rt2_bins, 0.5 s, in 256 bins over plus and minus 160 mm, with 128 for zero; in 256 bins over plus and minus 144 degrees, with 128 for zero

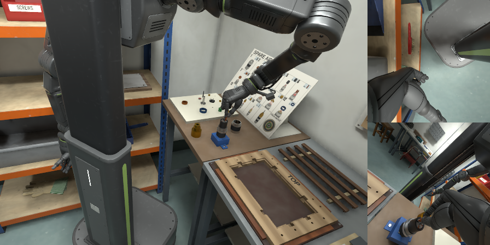R 223 -323 939, 0 15 -99, -68 73 11, 0, tips 13 32 105, 14 42 105, 6 38 55, -8 36 48, -18 34 44. L -111 273 585, -81 -5 -58, -56 -18 81, 81, tips 13 10 103, 18 -89 104, 3 -90 105, -11 -90 102, -24 -88 86. Base. Camera -521 -512 1375, 75 37 -55, 49 -87 9

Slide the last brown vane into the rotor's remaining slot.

0 127 127 128 131 124 126 255 128 128 128 128 128 128 128 128 128 128 128 128 128 128 128 128 128 128 128 128 128 0 128 128 128 128 128 128 128 128 128 128 128 128 128 128 128 128 128 128
